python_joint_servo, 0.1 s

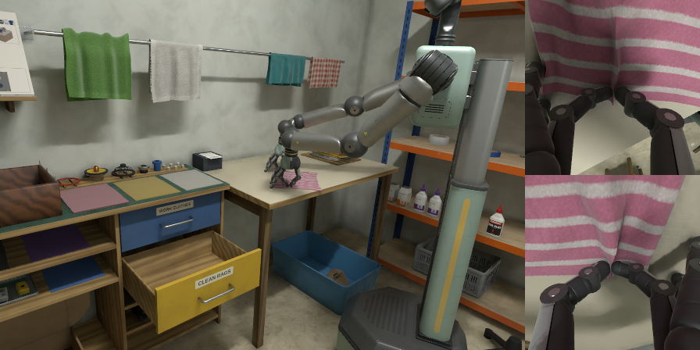R joints 57 1 -23 19 -30 -69 15, 719 -198 779, 7 -16 -99, 89 45 -1, 0, tips 0 -11 143, 23 86 142, 0 6 144, -23 78 145. L joints 34 -7 -9 57 -67 -83 105, 594 26 780, 4 -14 -99, -89 -45 3, 0, tips 0 11 143, 23 -79 145, 0 -7 144, -23 -81 143. Torso joints 790. Base. Camera 84 1497 1286, 39 -88 -29, -91 -42 6
right.servo_j([1.003, 0.011, -0.406, 0.332, -0.522, -1.212, 0.257])
right.gripper.move(0.000)
right.move_thumb(0.000, -0.011, 0.143)
right.move_index(0.023, 0.086, 0.142)
right.move_middle(0.000, 0.006, 0.144)
right.move_ring(-0.023, 0.078, 0.145)
left.servo_j([0.593, -0.118, -0.156, 0.988, -1.163, -1.441, 1.828])
left.gripper.move(0.000)
left.move_thumb(0.000, 0.011, 0.143)
left.move_index(0.023, -0.079, 0.145)
left.move_middle(0.000, -0.007, 0.144)
left.move_ring(-0.023, -0.081, 0.143)
torso.move(0.790)
base.move(0.000, 0.000, 0.000)

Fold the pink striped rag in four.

right.servo_j([1.000, 0.008, -0.405, 0.322, -0.496, -1.200, 0.233])
right.move_thumb(0.000, -0.006, 0.141)
right.move_middle(0.000, -0.001, 0.141)
left.servo_j([0.590, -0.109, -0.175, 0.985, -1.138, -1.420, 1.814])
left.move_thumb(0.000, 0.004, 0.141)
left.move_index(0.023, -0.078, 0.145)
left.move_middle(0.000, 0.004, 0.139)
left.move_ring(-0.023, -0.077, 0.145)
torso.move(0.816)
